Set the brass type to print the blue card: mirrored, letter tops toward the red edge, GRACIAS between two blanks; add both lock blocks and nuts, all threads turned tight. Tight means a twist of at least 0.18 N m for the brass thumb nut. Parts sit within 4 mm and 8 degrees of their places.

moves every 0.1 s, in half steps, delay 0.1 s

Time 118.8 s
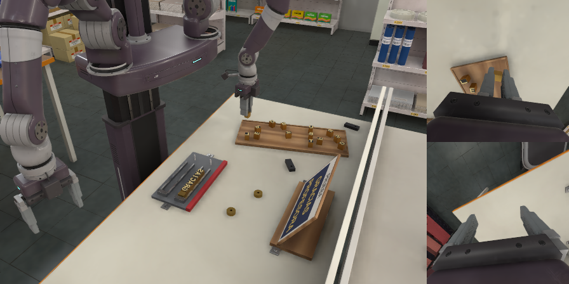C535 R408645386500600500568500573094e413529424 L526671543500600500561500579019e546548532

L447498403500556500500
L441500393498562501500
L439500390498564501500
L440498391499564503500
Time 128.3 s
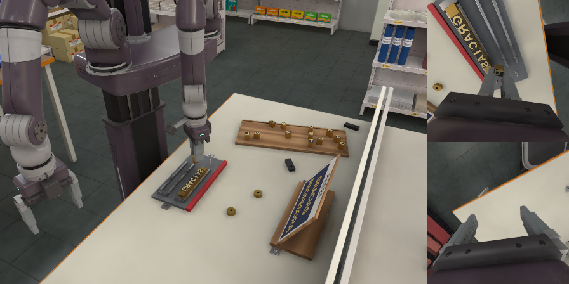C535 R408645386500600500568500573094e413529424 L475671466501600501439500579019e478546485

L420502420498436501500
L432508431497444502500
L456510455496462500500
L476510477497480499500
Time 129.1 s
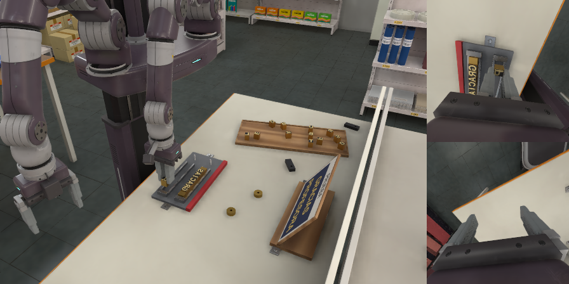C535 R408645386500600500568500573094e413529424 L459673450500600500411500545019e468555483

hold
L499506503
L499514506
L498520504
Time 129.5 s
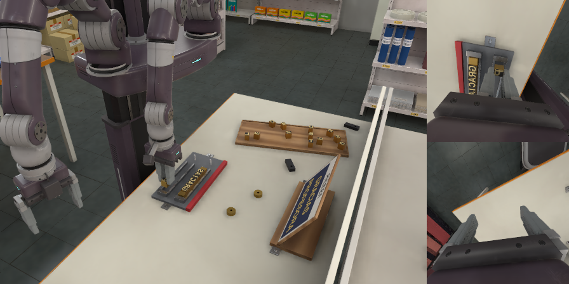C535 R408645386500600500568500573094e413529424 L459675450500600500411500546019e468556482

L498522501
L499518498
L500514500
L499508498
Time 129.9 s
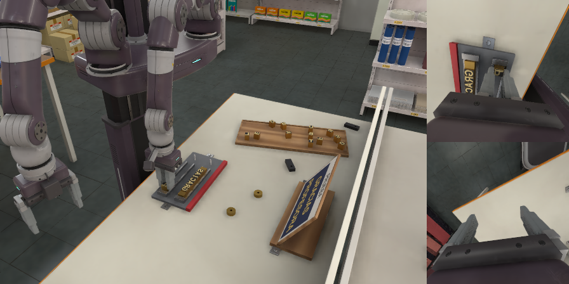C535 R408645386500600500568500573094e413529424 L459679449500600500411500546019e468560482

L499506498
L499502498
hold
hold
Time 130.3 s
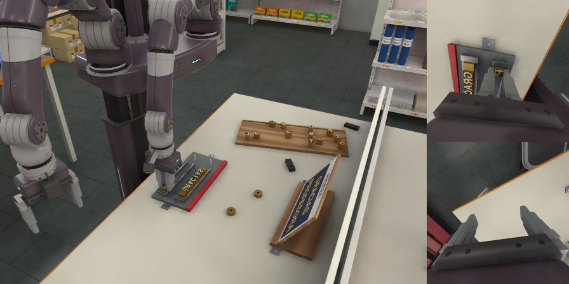C535 R408645386500600500568500573094e413529424 L459680449500600500411500545019e468561482

L500498500
hold
hold
hold
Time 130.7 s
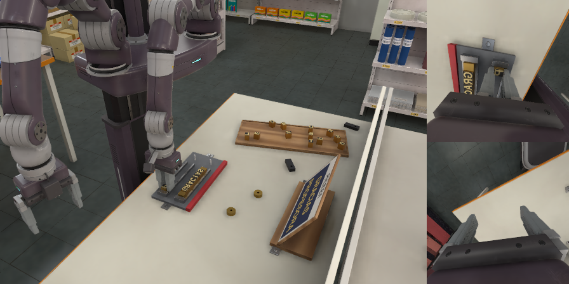C535 R408645386500600500568500573094e413529424 L459680449500600500411500545019e468561482

L499498503
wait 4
L500498500500500500510
L499500498
hold
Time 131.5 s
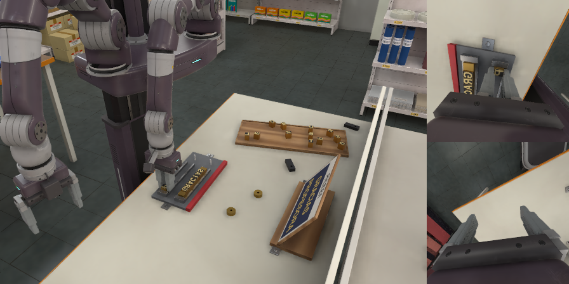C535 R408645386500600500568500573094e413529424 L459680449500600500411500546029e468562481

hold
hold
L499496503
L499490503
L499480503
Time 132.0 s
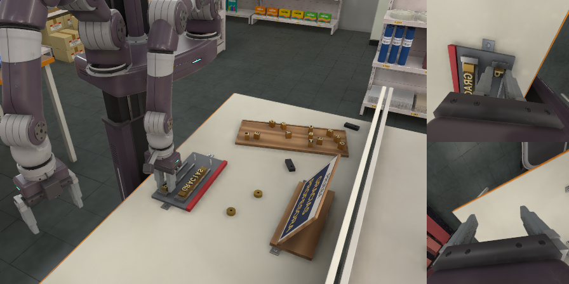C535 R408645386500600500568500573094e413529424 L459679449500600500411500545029e468561482

L502470503
L506464506500502500500
L519470519500504500500
L540482539500508500500
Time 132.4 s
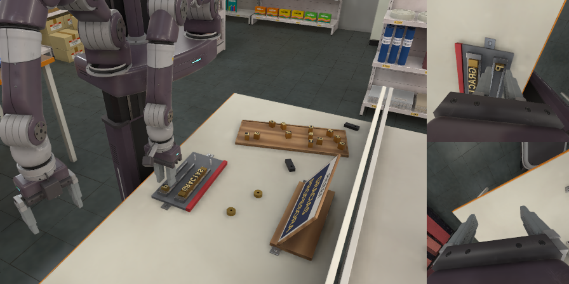C535 R408645386500600500568500573094e413529424 L461673450500600500412500547029e469554483

L566492558500514500500
L586498574500518500500
L597498586500522500500
L601498588502522499500
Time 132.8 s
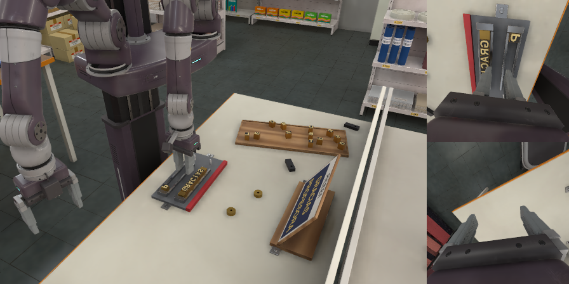C535 R408645386500600500568500573094e413529424 L478672465500600499418500558029e480548484

L601500588502522499500
Re498502497 L601500588502522499500e586494534
L600498586501522502500
L600498586500522500500
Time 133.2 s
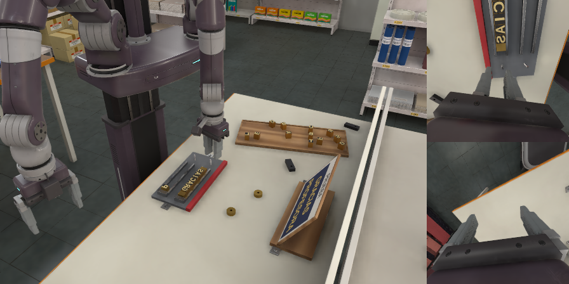C535 R408645386500600500568500573094e413529424 L500672484499600499429500571029e500546490

L602498585501522497500
L602498585502520499500
L601498584502520499500
L604498584502522499500
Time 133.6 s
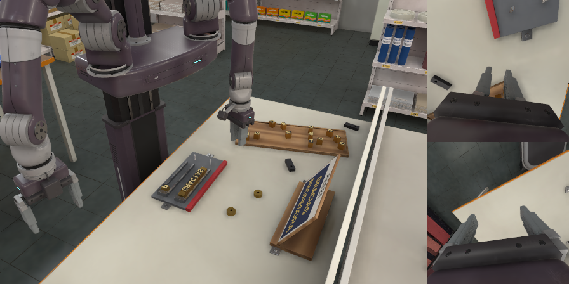C535 R408645386500600500568500573094e413529424 L522672502499600499441500581029e520546508

L605498583501522497500
L606498585501522497500
L606498585501522497500
L607498587503522498500
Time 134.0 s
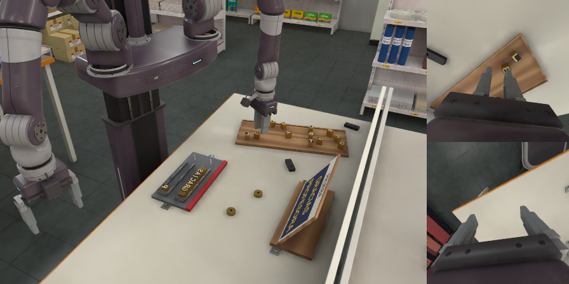C535 R408645386500600500568500573094e413529424 L544672520499600498456501590029e539546526

L601500581503520498500
L592506573502518499500
L570512556501514497500
L542514533501508497500
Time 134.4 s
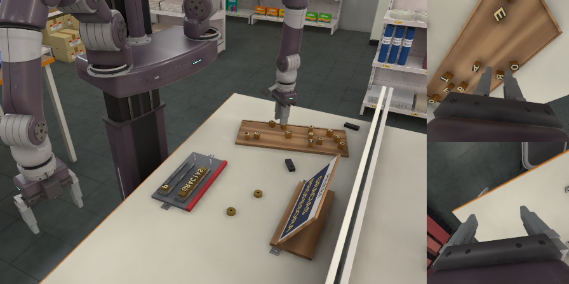C535 R408645386500600500568500573094e413529424 L562674535499600499468501595029e555547539

L521508515503504498500
hold
hold
L501500502
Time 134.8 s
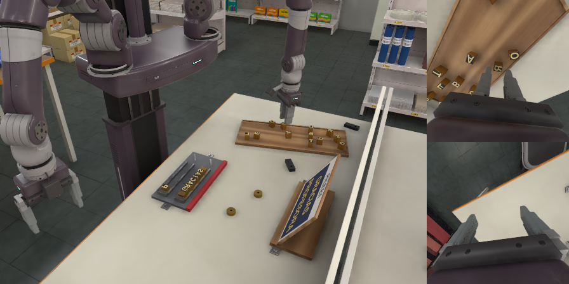C535 R408645386500600500568500573094e413529424 L565675537500600500470500595029e556549540

hold
L501504502
L501508502
L500514500
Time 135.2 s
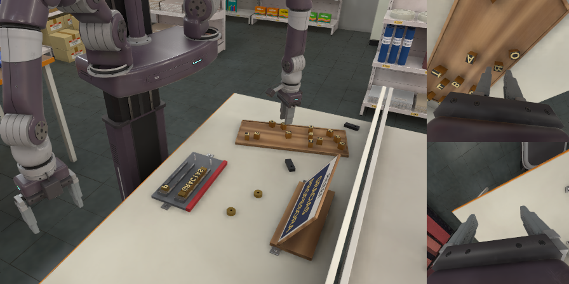C535 R408645386500600500568500573094e413529424 L565676537500600500470500595029e556550540

L498518501
L499518503
L501512502
L498508501
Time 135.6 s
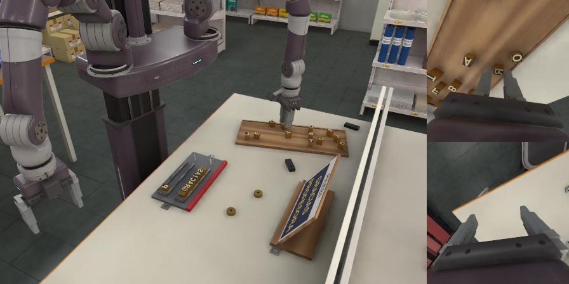C535 R408645386500600500568500573094e413529424 L565680537500600501470499595029e557554540

hold
L499500503497498499471
hold
L499500503500500500500
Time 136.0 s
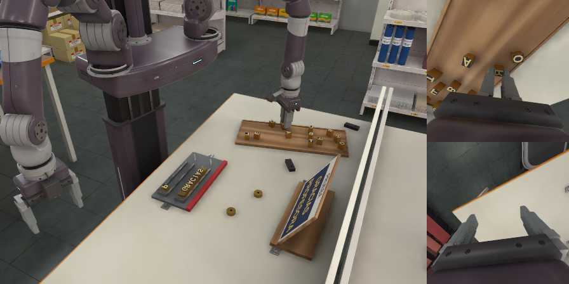C535 R408645386500600500568500573094e413529424 L565681537500600499469501595019e557554540

hold
L501494502
L501482502
L498468501
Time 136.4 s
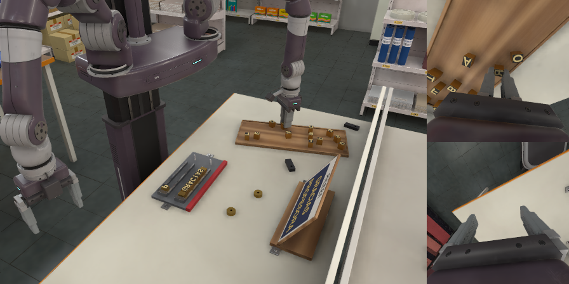C535 R408645386500600500568500573094e413529424 L565679537500600500469500595019e557553540

L497456502
L488458496500498500500
L473470483500494500500
L451482462501490502500
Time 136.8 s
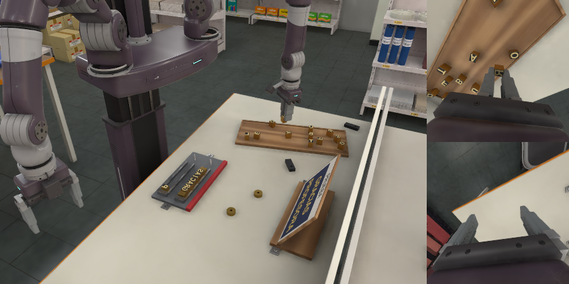C535 R408645386500600500568500573094e413529424 L563671535501600500467500594019e553545538

L425492443501486502500
L407498428500480500500
L395500421497478499500
L392500421498478501500
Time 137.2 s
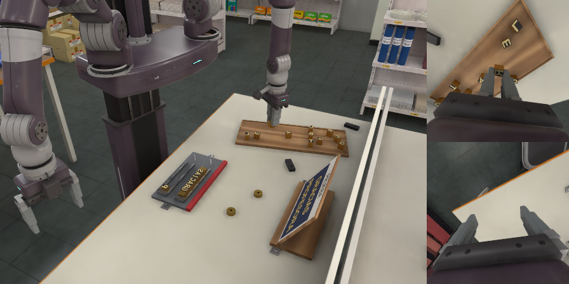C535 R408645386500600500568500573094e413529424 L541670518501600501452500588019e535544526

L392500421498478501500
L395502421497478502500
L395502421497478502500
L396502423498478501500
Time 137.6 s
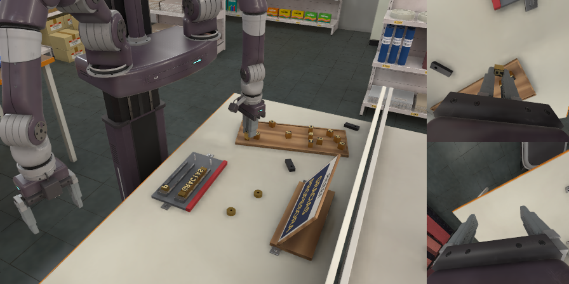C535 R408645386500600500568500573094e413529424 L522670501500600501440500580019e516544511

Re501500502 L395502424498476501500e420502415
L396502423499476498500e418504424
L398502422500478500500e409508448
Re499502498 L398498417499478498500e408512472
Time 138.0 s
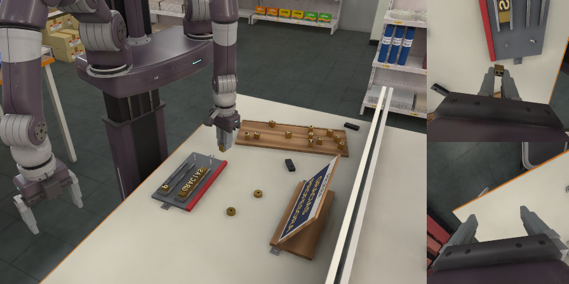C535 R408645386500600500568500573094e413529424 L499670484500600501427500569019e497545496

L395498417497478499500
L395498417498478501500
L395500417499476503500
L401502420498478501500
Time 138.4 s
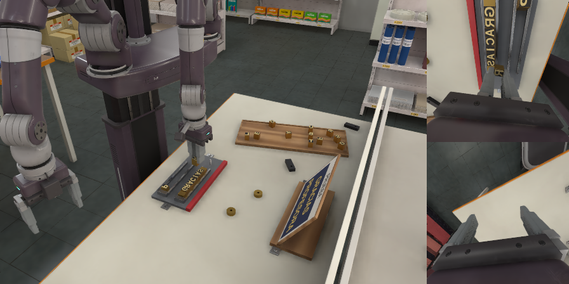C535 R408645386500600500568500573094e413529424 L476670466501600501417500555019e479549492

L415506430497482502500
L435508448497486502500
L462510472498490501500
L483508487
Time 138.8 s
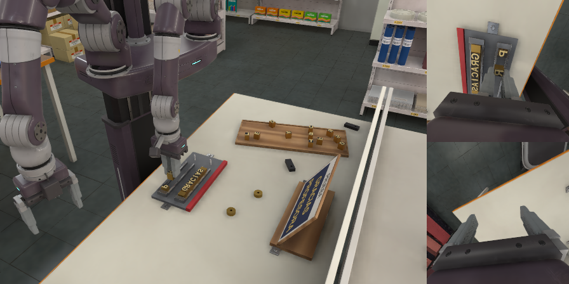C535 R407645386500600500568500573094e413529424 L462672454501600500411500546019e471555489

L495504496
hold
hold
L499506503
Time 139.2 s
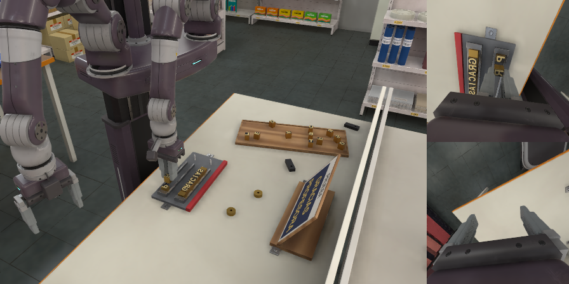C535 R408645386500600500568500573094e413529424 L461673454500600500411500546019e470556488

L499516503
L501520502
L500520500
L500518500
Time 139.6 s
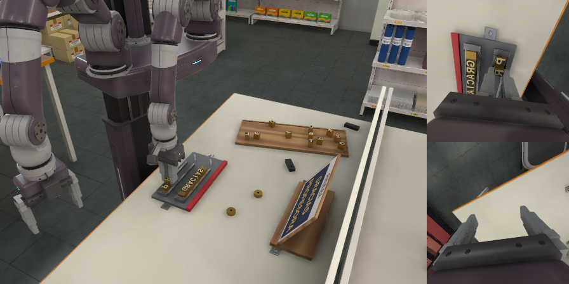C535 R408645386500600500568500573094e413529424 L461677453500600500411500546019e470560487

L497514499
L499510498
L499510498
hold
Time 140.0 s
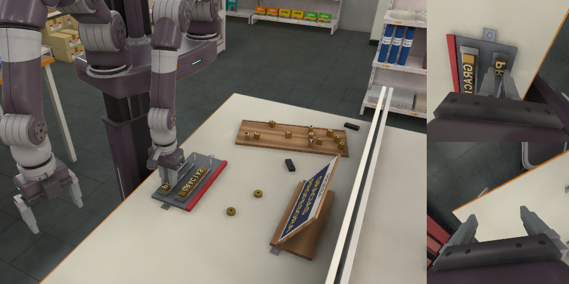C535 R408645386500600500568500573094e413529424 L461680453500600501411500546019e470562487

L499500498
hold
hold
L501498502
hold
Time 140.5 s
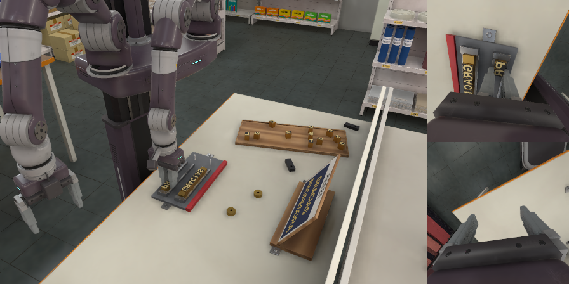C535 R408645386500600500568500573094e413529424 L461680453500600500411500546019e470562487

L501498502500500500500
hold
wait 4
L501498502500500500510
L500498500
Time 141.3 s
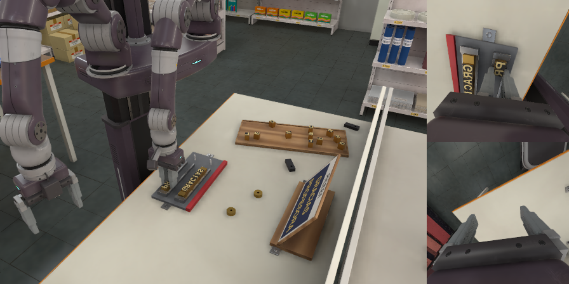C535 R408645386500600500568500573094e413529424 L461680453500600501411500546019e470562487

L499500498498500501500
hold
L499498503
hold
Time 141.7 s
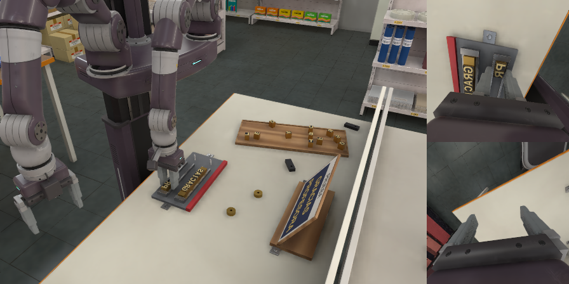C535 R408645386500600500568500573094e413529424 L461680452500600500411500546029e470563487

L499494503
L499484503
L500474504
L504466507
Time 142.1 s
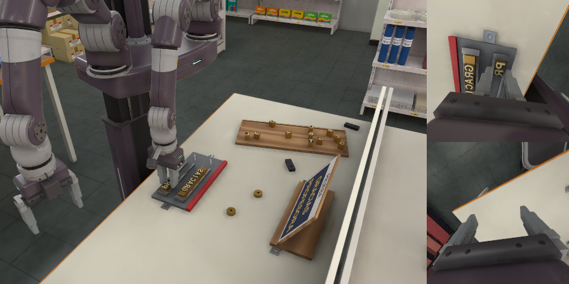C535 R408645386500600500568500573094e413529424 L461677452500600500411500546029e470560487

L512466516500502500500
L533476534500506500500
L553490552500508500500
L567498567502508499500
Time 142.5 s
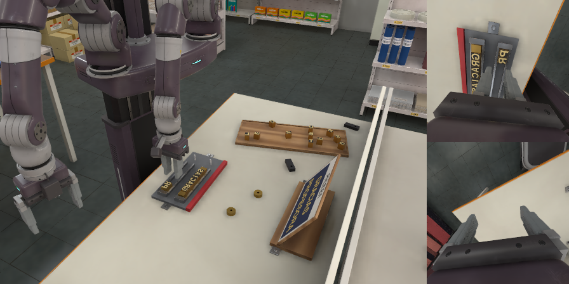C535 R407645386500600500568500573094e413529424 L467672459499600499413500549029e474552490

L571498574502510499500
L575498576500512500500
L575498576500512500500
L573500577502510499500
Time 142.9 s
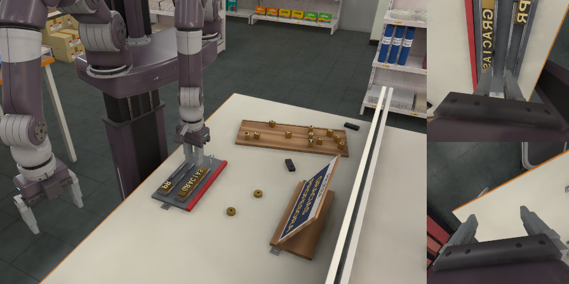C535 R408645386500600500568500573094e413529424 L484672474499600499417500556029e485548493

L572500575502510499500e557492524
Re499502498 L574500574500512500500e559494539
L575498576500512500500
Re498500497 L574498574500510500500e565496545
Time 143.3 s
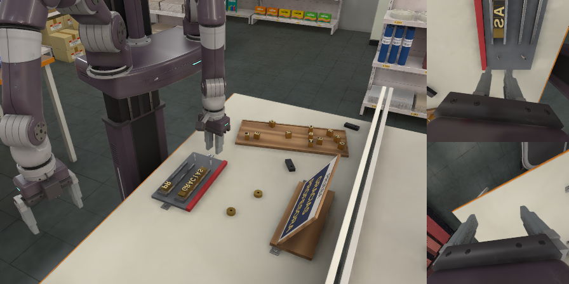C535 R408645386500600500568500573094e413529424 L500672490500600500422500562029e498546500

Re498500497 L574500574500510500500e564500559
Re498500497 L576500573500512500500e561502573
L575498572502512499500
L576498570502510499500
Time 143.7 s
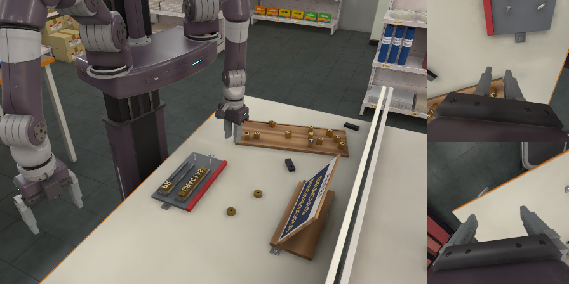C535 R408645386500600500568500573094e413529423 L516673506500600499427500569029e513546513

L576498570502510499500
L576498570502512499500
L578496569501512497500
L577498572502510499500
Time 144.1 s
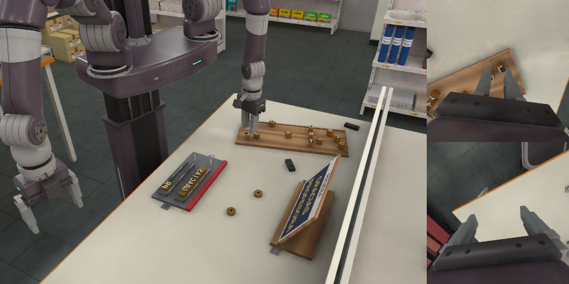C535 R408645386500600500568500573094e413529423 L534672524499600499434500575029e527546527

L579500571502510499500
L576504570502510499500
L570508565501510497500
L549512545
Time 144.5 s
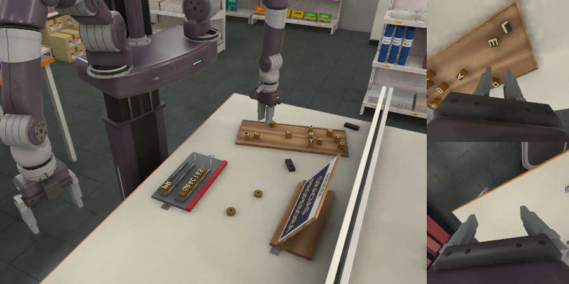C535 R408645386500600500568500573094e413529423 L548674536499600499439500579029e541547540

L527512525502504499500
L513506510
hold
hold
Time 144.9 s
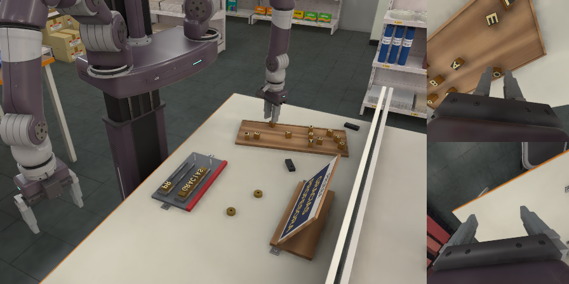C535 R408645386500600500568500573094e413529423 L551675539499600500441500581029e544549542

hold
L499506503502502499500
L499512503500504500500
L499516503
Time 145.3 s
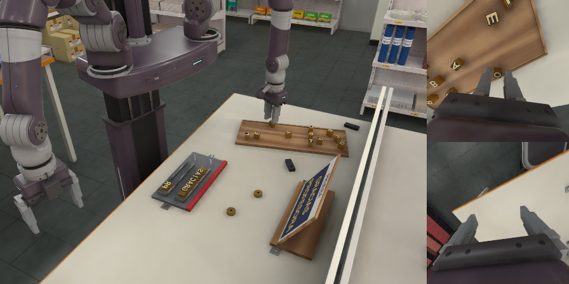C535 R408645386500600500568500573094e413529423 L551677539500600500442500581029e543550542

L501518502
L501514502
L499510503
L499506503
